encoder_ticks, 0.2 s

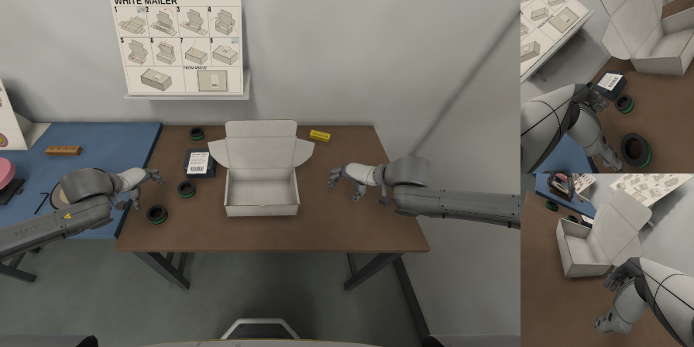R joints 40 72 -79 113 36 -20 34, 559 -277 142, 6 6 -100, 71 70 9, 59, tips 12 13 134, 24 88 135, 6 89 135, -12 89 131. L joints 15 70 -50 113 28 -35 40, 554 375 130, 7 3 -100, -92 39 -5, 97, tips 9 6 134, 25 -107 136, 6 -107 136, -11 -108 132. Torso joints 888. Base. Head 0 52. Camera 130 1 780, 62 0 -78, 0 -100 0
2509,2870,1150,3338,2454,1823,2433,59,12,13,134,24,88,135,6,89,135,-12,89,131,2222,2844,1485,3330,2370,1654,2500,97,9,6,134,25,-107,136,6,-107,136,-11,-108,132,888,0,0,2048,2048,2634

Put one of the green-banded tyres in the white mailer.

2511,2871,1148,3340,2456,1822,2433,59,12,13,134,24,88,135,6,89,135,-12,89,131,2180,2855,1511,3311,2380,1656,2542,97,10,6,134,25,-106,136,6,-106,136,-11,-108,132,888,0,0,2048,2047,2634
